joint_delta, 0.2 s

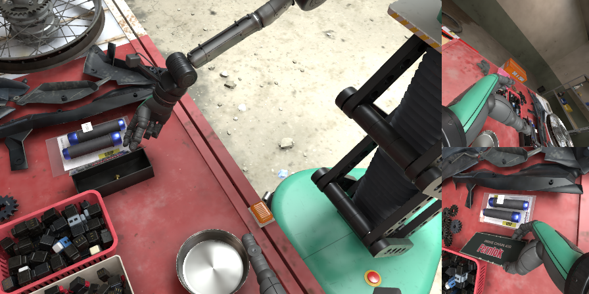R joints 14 21 -9 62 19 -35 120, 554 -332 76, 71 48 -52, 0 -74 -68, 59, tips 16 7 125, 24 77 125, 7 84 126, -10 42 60, -21 40 55. L joints 14 22 -6 89 88 -40 24, 574 137 359, 18 -97 -14, -97 -20 13, 96, tips 15 12 123, 21 -106 124, 4 -106 125, -13 -107 122, -28 -104 102. Torso joints 278. Camera 652 301 841, -29 -54 -79, -88 47 0

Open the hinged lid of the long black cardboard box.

R518534496452739510368485t500506500i500500500m500496500r500500500l500499500
